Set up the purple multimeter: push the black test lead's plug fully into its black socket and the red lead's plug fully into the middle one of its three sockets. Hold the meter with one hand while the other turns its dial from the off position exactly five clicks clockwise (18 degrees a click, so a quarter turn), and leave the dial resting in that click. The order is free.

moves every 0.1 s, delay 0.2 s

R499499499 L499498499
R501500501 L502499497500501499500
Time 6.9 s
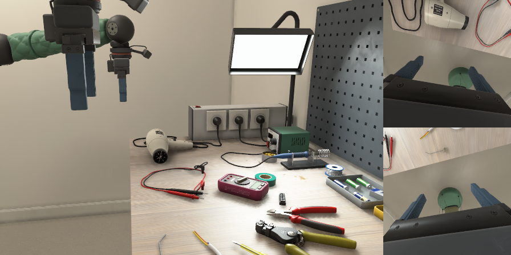C514 R460521371500600500519500402110e422481250 L443543516500600500519500402110e322503552

R505503504500499500492 L506501494499502498500
R511508511501497499500 L514504489498504496500
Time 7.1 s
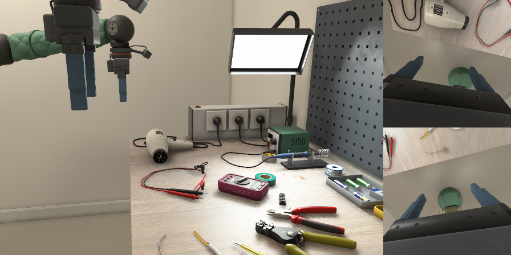C514 R460521371500600500519500402110e422481250 L443543516500600500519500402110e322503552

R518514519501495499492 L523507484496507494497
R524519525501494499500 L531510479495509491500
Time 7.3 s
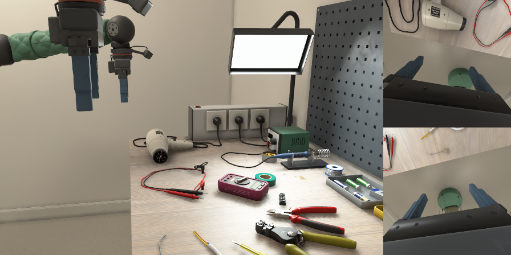C514 R462522372500600500521500402102e423481252 L445544515502600499517498401110e323504552

R529521530501494498492 L535512476495510489496
R531522532501493497500e515512540 L538512473495511488500
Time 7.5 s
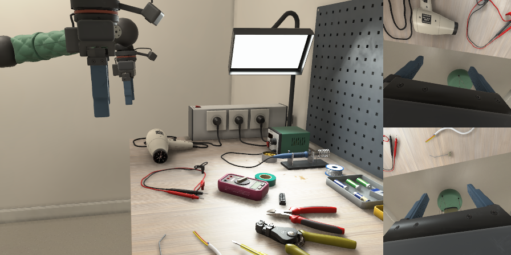C514 R466526378500600501525500403094e425483256 L451546511507600495511494401109e326505551

R530522532501492497492e514512542 L538511473495511487500
R530522532501492498500e513515544 L538512473496511487500e525512486
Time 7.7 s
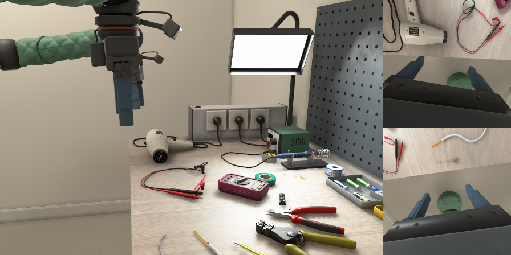C514 R473531385502600501529501404086e428486263 L459549506515598490502490401106e329507549

R530522532501493498492e512515545 L537512474496511487497
R531522533501493497500 L538511473497511487500
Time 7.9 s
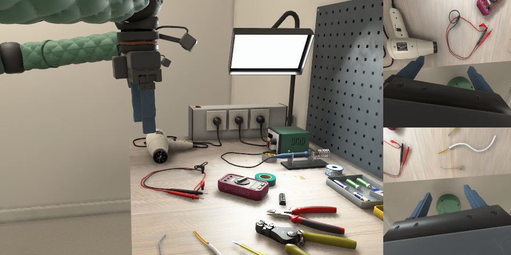C514 R480536392503600502535501406078e431488271 L468552500523596485493486401106e334510547

R531523533501493497492 L539512473497510486500
R531523533501492497500 L539511472497510485500
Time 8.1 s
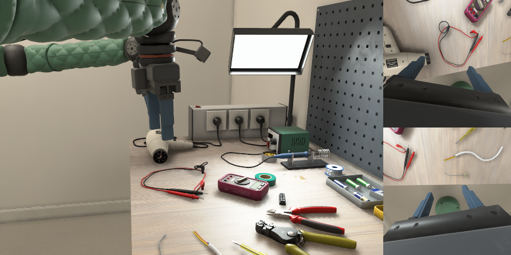C514 R487541400504600502540501408070e433490280 L477555495530593480483485403103e338512545

R531522532501493497492 L538511474498510486497
R531522533502493497500e504518554 L538511474499510485500e529518480
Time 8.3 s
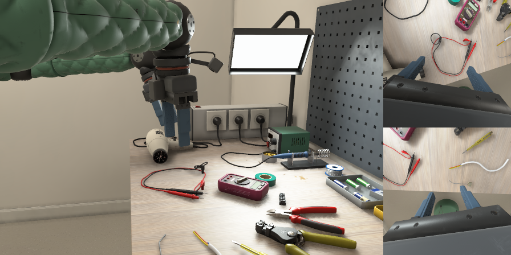C514 R494547407505600503545500411062e435493289 L486558489538589476474485405103e343516543

R531521532501492497492e501518555 L538511473499510485500
R532522533501492497500e499518562 L538510473499509485500
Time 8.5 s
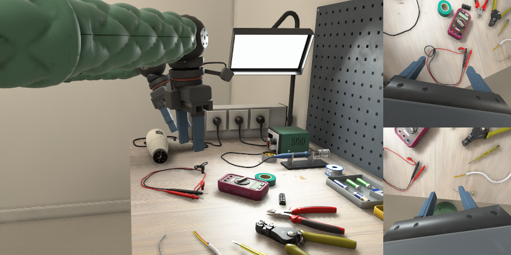C514 R501553415506600504550500413054e436497298 L494561483544585471465487407100e348519540

R531523533501493497492 L537511474499508485500
R531522533501493497500 L534513477499507486500
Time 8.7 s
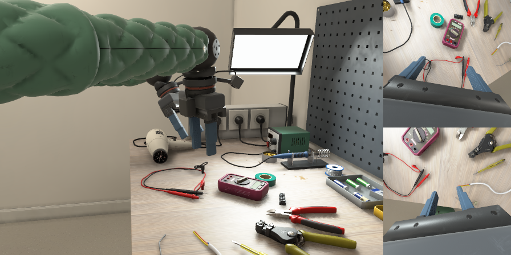C514 R508558422507600505555500417046e436499308 L503564478551579467457490410100e352522536

R531522533501493497495 L530516479500506488497
R527524528501494497500 L522519484500504492497
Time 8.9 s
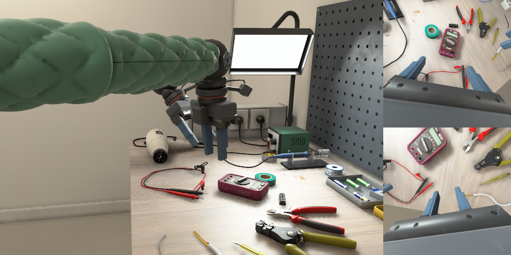C514 R515563430509599506560499420038e436502320 L511567473557573463451495413100e357527532

R521525522500495497500 L516523487500502495500
R512524513500496497500 L510522492
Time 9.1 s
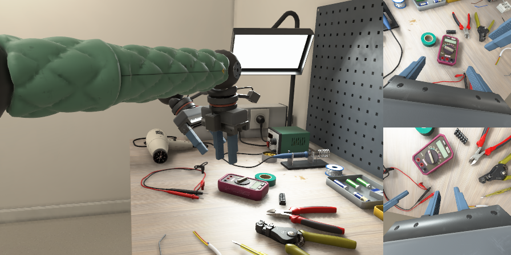C514 R523569437509599507564499423033e434506333 L518572469561569460447498415100e361531528

R505522507 L507520492e514513483
R502518500 L505515495
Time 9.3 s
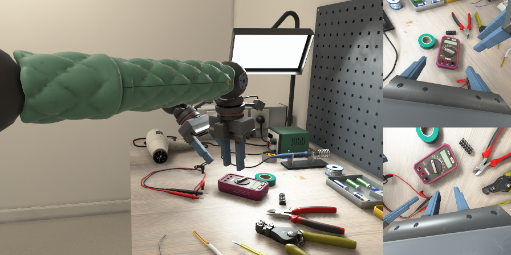C514 R527575442511599507567498425033e431511345 L521578467562567459446500416097e363535525

R498511498 L502509496
R497505497 L500505498
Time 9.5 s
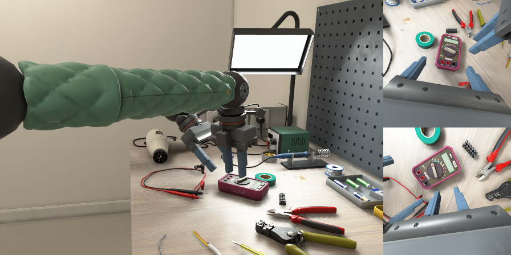C514 R528580443511599507567498426033e429514351 L522582465562567460446500416097e365537523

hold
hold
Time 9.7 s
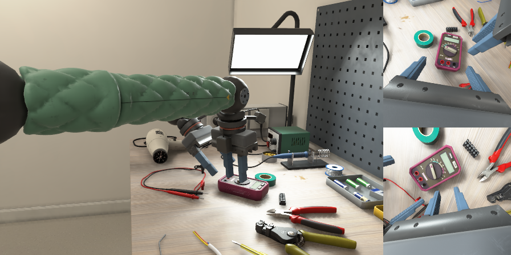C514 R528583443512599507567497426033e428516352 L523584465562567460446500416097e366538522

hold
R497498498
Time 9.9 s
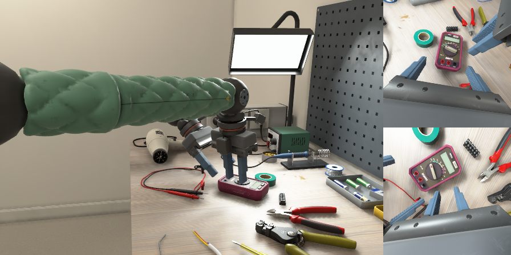C514 R528583443512599507567497426033e428516352 L523584465562567460446500416097e366539522

hold
hold
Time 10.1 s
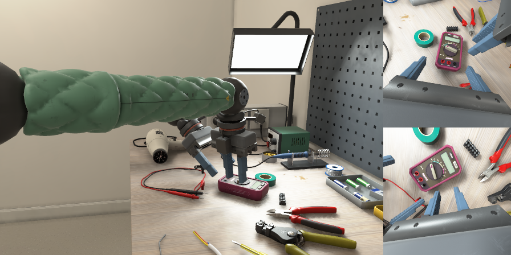C514 R528583443512599507567497426033e428516352 L523584465563567460446500416097e366539522

R496497498 L499496498
L498495497
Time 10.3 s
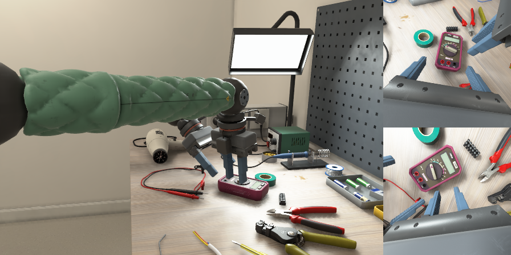C514 R528583443512599507567497426033e428516352 L523584465562567460446500416097e366539522

hold
hold
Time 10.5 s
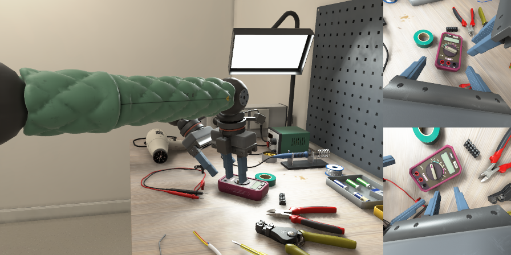C514 R528583443512599507567497426033e428516352 L523584465562567460446500416097e366539522

hold
L501501498
L502504497
